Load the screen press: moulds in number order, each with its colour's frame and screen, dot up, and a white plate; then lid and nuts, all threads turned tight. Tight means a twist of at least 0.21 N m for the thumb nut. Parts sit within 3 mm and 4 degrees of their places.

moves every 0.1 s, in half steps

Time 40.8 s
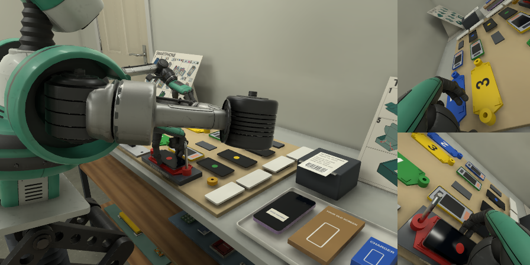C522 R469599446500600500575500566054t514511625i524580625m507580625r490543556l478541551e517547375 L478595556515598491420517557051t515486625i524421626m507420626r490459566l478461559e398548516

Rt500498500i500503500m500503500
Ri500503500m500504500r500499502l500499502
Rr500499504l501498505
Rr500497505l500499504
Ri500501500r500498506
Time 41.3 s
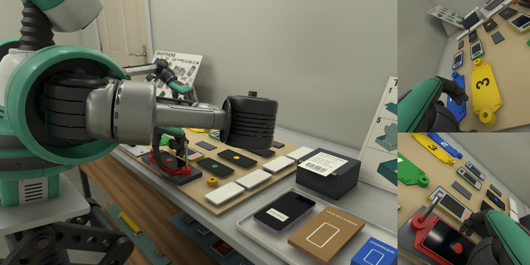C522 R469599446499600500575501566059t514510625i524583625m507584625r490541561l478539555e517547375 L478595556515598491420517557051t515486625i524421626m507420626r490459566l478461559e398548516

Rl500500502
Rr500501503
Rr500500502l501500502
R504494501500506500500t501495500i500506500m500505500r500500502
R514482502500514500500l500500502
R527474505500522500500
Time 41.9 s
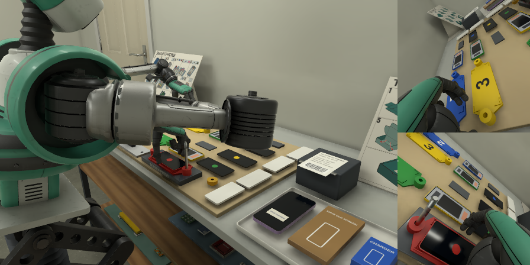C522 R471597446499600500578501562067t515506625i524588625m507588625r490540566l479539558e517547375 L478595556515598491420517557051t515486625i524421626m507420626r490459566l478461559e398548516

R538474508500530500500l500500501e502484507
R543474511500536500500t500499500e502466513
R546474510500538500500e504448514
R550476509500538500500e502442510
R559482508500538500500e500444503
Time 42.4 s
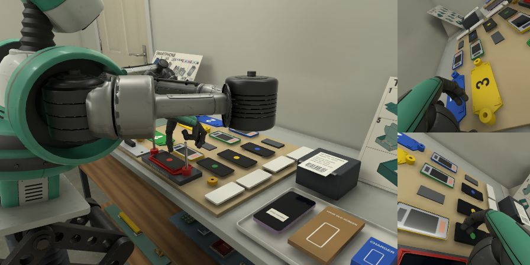C522 R483591448499600500594501534070t515504625i524589625m507589625r490540566l478539559e518537378 L478595556515598491420517557051t515486625i524421626m507420626r490459566l478461559e398549516

R570488510501538498500e500448497
R580498507500540500500e500468494
R589504507500540500500e502492488
R597508506498538499500e502504488
R600510506498538499500e501508496
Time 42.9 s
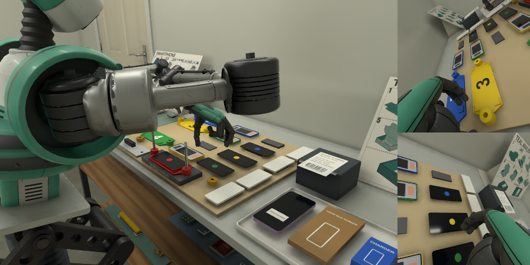C522 R505591451499600500600501498070t515504625i524589625m507589625r490540566l478539559e518531375 L478595556515598491420517557051t515486625i524421626m507420626r490459566l478461559e398548516

R598512505501538498500e500508500
R597512506501538498500
R597510506501538498500
R597510506501538498500
R599510507501538498500
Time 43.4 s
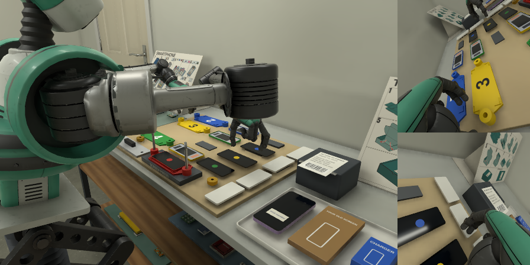C522 R532594453500600500593501463070t515504625i524589625m507589625r490540566l478539559e518533377 L478595556515598491420517557051t515486625i524421626m507420626r490459566l478461559e398548516

R599512507498538499500
R597512506498540499500e487506547
R594512506501538498500
R596510508501538498500
R583510507501532498500
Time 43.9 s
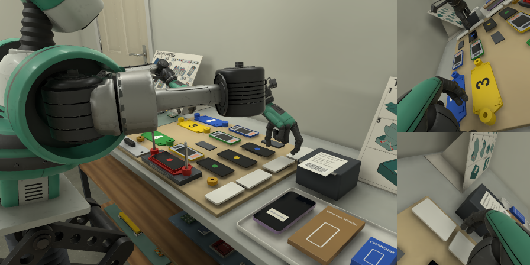C522 R558597454500600500574500433070t515504625i524589625m507589625r490540566l478539559e514537390 L478595556515599491420517557051t515486625i524421626m507420626r490459566l478461559e398548516

R563508506501524498500
R539506504501516498500
hold
hold
hold
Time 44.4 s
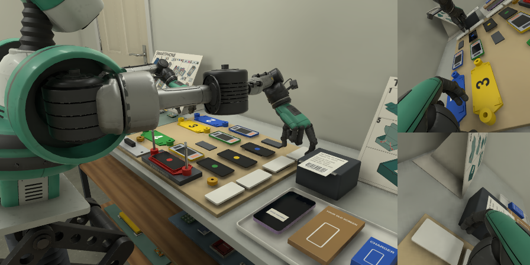C522 R568598455500600501565501424070t515504625i524589625m507589625r490540566l478539559e509539400 L478595556515598491420517557051t515486625i524421626m507420626r490459566l478461559e398548516

hold
hold
R500498500 L500498500
R500496500e507500495 L500496500e495506506
Re514504493 Le488514511
R500498500e516512490 Le483522514
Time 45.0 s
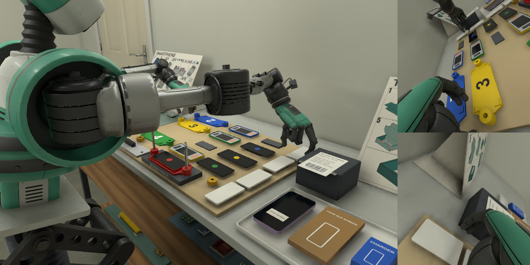C522 R568598455501600501565500424070t515504625i524589625m507589625r490540566l478539559e510539399 L478595556515599491420517557051t515486625i524421626m507420626r490459566l478461559e397550517

Re519514487 L499494502e481522516
Re520516488 L500494500e483526517
R498494499e523520488 Le485532518
Re523522488 L500496500e484534518
Re523524488 Le486534520
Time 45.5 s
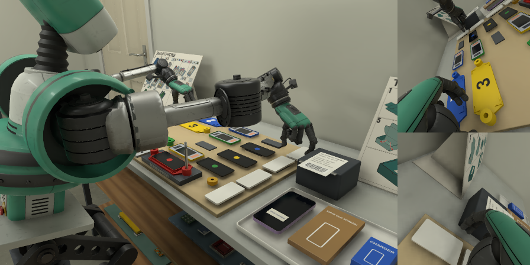C522 R568597455501600501565500424070t515504625i524589625m507589625r490540566l478539559e516544396 L478595556515599491420517557051t515486625i524421626m507420626r490459566l478461559e393558521

Re522526490 Le487536518
Re522528492 Le490538518
Re522530492 Le493538518
Re521532494 Le496538517
R500498500e519532496 Le497538516
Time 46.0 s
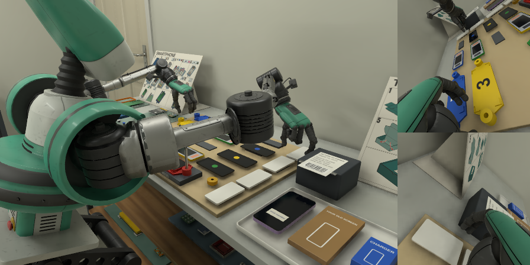C522 R568597455501600501565500424070t515504625i524589625m507589625r490540566l478539559e522552394 L478595556515599491420517557051t515486625i524421626m507420626r490459566l478461559e390568526

Re518528497 Le500536516
Re514518499 L500498500e501534514
R500498500e510506498 L500500500e504530511
R500500500e506500500 Le504524508
Re503502500 L498500499e502518507
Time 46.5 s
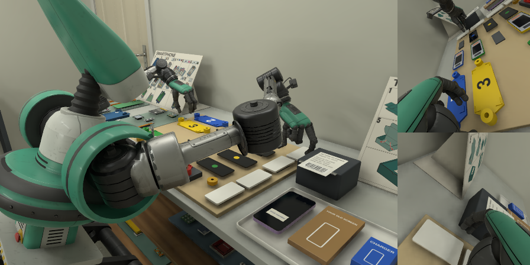C522 R568597455501600501565500424070t515504625i524589625m507589625r490540566l478539559e525556393 L478595556515599491420517557051t515486625i524421626m507420626r490459566l478461559e390576529

Le503514505
R500502500 L500502500
hold
hold
hold
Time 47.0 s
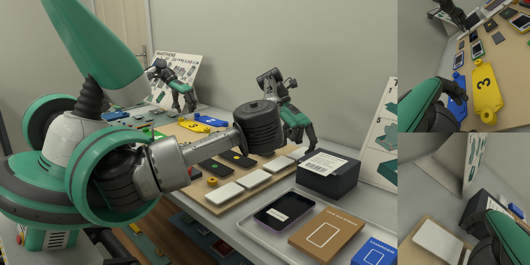C522 R568597455501600501565500424070t515504625i524589625m507589625r490540566l478539559e525557393 L478595556515599491420517557051t515486625i524421626m507420626r490459566l478461559e391578530

hold
hold
R514500512500498500500e493492518 L515500510
R526500522e486490532 L532498524
R529506527e484496541 L546500539
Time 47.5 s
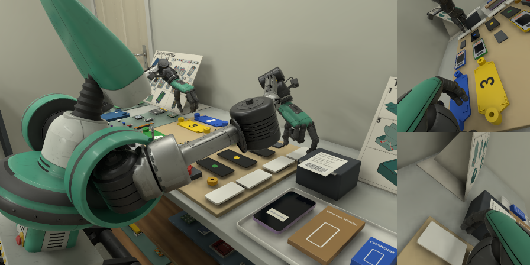C522 R571597457500600501565500424070t515504625i524589625m507589625r490540566l478539559e524556397 L481594558515598491420517557051t515486625i524421626m507420626r490459566l478461559e396577530

R523512522 L552502544
R514508512 L543506533500502500500
L530510520
L515510510
L503504503
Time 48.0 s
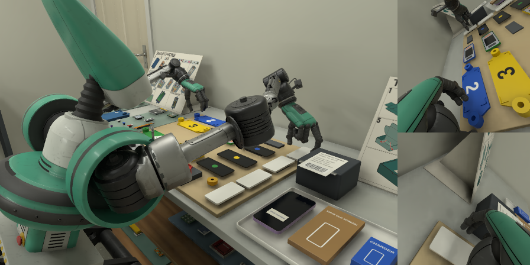C522 R574599461501600501565500424070t515504625i524589625m507589625r490540566l478539559e522556402 L491596566515598490421518558051t515486625i524421626m507420626r490459566l478461559e417570524

hold
hold
R500510497t500501500i500497500m500497500 L498510499500498500500t500497500i500503500m499504500
R500522494498500499500t500504500i500495500m500495500 L497522497t500495500i500505500m499506500
R500526494i500495500m500495500 L496526499t500495500i500505500m500506500
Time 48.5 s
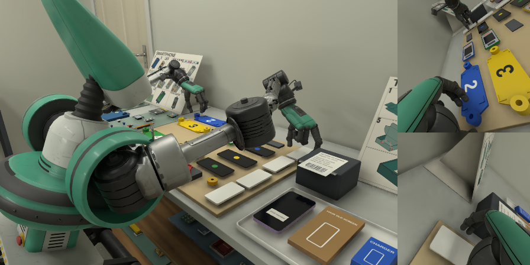C522 R574601460501600500565500424066t515505625i524587625m507586625r490540566l478539559e523557401 L490599566515598490420518557045t515484625i524423626m506424626r490459566l478461559e414572525

R500522497t500504500i500495500m500495500 L498522499t500495500i500506500m500506500
R500512497t500504500i500495500m500495500 L498512499t500495500i500506500m500506500
R498504499i500495500m500495500 Lt500496500i500506500m500506500
Rt500504500i500495500m500495500 Lt500495500i500506500m500506500
Rt500504500i500495500m500495500 Lt500495500i500506500m500506500
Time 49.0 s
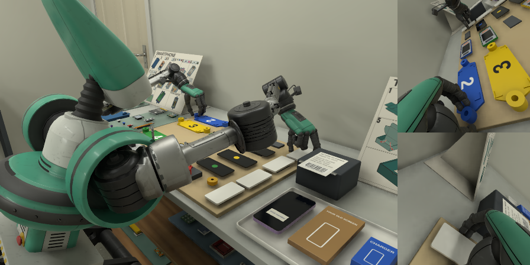C522 R574604460501600500565499424053t515511625i524579625m507578625r490540566l478539559e523558400 L490601566515598490420518557029t515477625i524432626m506433626r490459566l478461559e413574525

Rt500504500i500495500m500495500 Lt500495500i500506500m500506500
R500500500t500504500i500495500m500495500 Lt500495500i500506500m500506500
Rt499500500i500495500m500495500 Lt499497500i500507500m500502500
Rt500502500i500499500m500499500 Lt500495499i500503499m500503499r500500499
Rt500508499i500499499m499498499r500500499l501500499 Lt501487497i499504498m500505497r500500497l501499498
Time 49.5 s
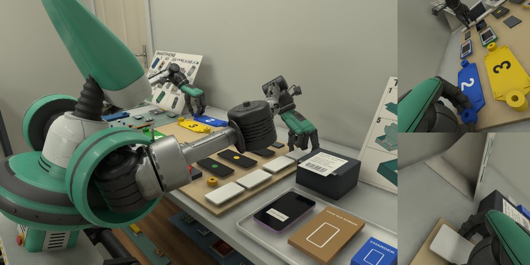C522 R574604460501600500565499424046t515512625i524573626m507573626r490540566l478539559e523559400 L490601566515598490420518557020t515474625i524439626m506438626r490459566l478461559e413574525

Rt501513498i500497499m499497498r500500497l501500497 Lt502481494i498507497m500508496
Rt501513498i499495499m500495498 Li498508497r500500497l501499497
Rt501512498i499493499m500493498r500500497l500500498 Lt501481494i499510497m499511496r500500497
Rr500500497l500500498 Lt501482495l500500498
Rl500501498 Lr500500497l500500498
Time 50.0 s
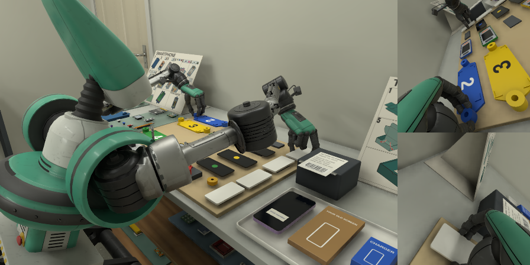C522 R574604460501600500565499424044t515515624i523574625m506573625r490540561l479540555e523559400 L490602566515598490420518557017t516471624i525439626m506439626r490459561l479460555e413574525

Rr500500497l501501498 Lm500510496l500500498
Lm500509496r500500497l500499498
Rr500501497l500501498 L498500499l501502500
Ll501501500
Ll501501501
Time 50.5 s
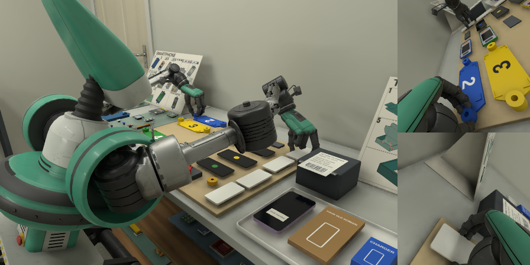C522 R574604460501600500565499424044t515515624i523574625m506573625r490541558l479541552e523559400 L490602566515598490420518557017t515471624i525439626m506440626r491460558l479461554e413574526

Rr499501498l500501498 Ll501501501
hold
hold
Rt500512499r500502499
hold
hold
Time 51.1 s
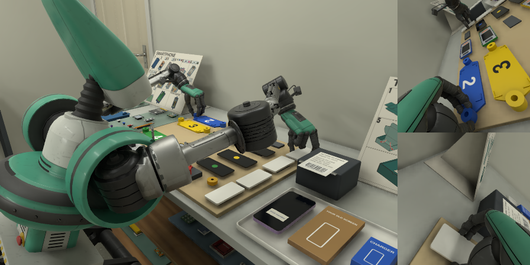C522 R574604460501600500565499424044t515515624i523573625m506573625r490543556l478542551e523559400 L490602566515598490420518557017t515471624i525439626m506440626r491460558l480462554e413574526

hold
R490482499501494498500 L492480491
R477466499501488498500e501470474 L481462479
R460464495500480500500e500456466 L461458459e417510521
R444476495500474500500e499454457 L447464442e398518521
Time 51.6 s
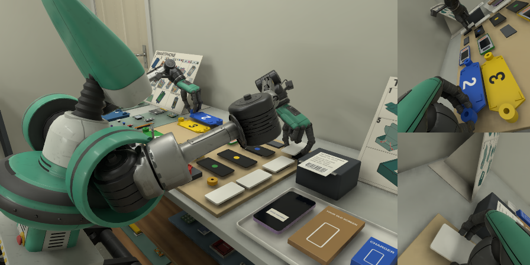C522 R568599459502600500573499432044t515515624i523573625m506573625r490543556l478542550e524553396 L484595560515599491420517557017t515471624i525439626m506440626r491460558l480462554e403576528

R437486494500470500500e502464452 L436472430e389520514
R436488493499466502500e504474451 L434470423e391512505
R431488492499464502500e503480453 L432470422
R428486492499464502500 L432470422
R430486493499466502500 L442476435496502499500
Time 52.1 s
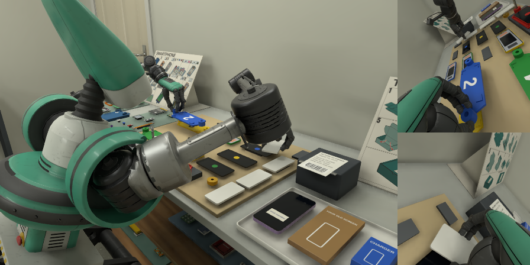C522 R550596457501600500591499458044t515515624i523573625m506573625r490543556l478542550e524546383 L467588540515599492420517557017t515471624i525439626m506440626r491460558l480462554e375578529

R431488494499466502500 L456480453
R431490494500464503500 L474490472
R431488492502464501500 L491494489
R433488493500466500500e496488473
R434490494499468502500
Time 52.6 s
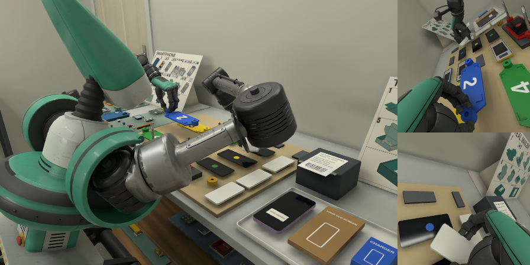C522 R531594456501600500599499489044t515515624i523573625m506573625r490543556l478542550e524544375 L463586535515598490420518558017t515471624i525439626m506440626r491460558l480462554e368578528

R444492495499472502500
R459492496500478503500
R477494496500488503500
R491498498
R497500500500500500500
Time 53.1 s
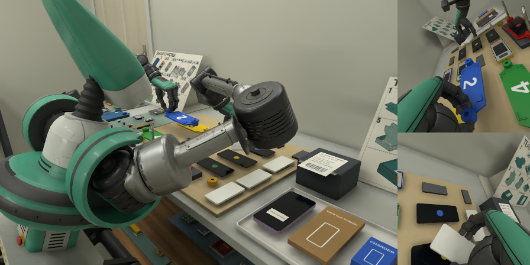C522 R523593455500600500600500503044t515515624i523573625m506573625r490543556l478542550e524543372 L463586535515598490420518558017t515471624i525439626m506440626r491460558l480462554e368578528

R500500500
hold
R500500500 L498500499
Re497490500 L500502500e495488496
R500502500 Le494482495
R500500500e496478499 Le492476494
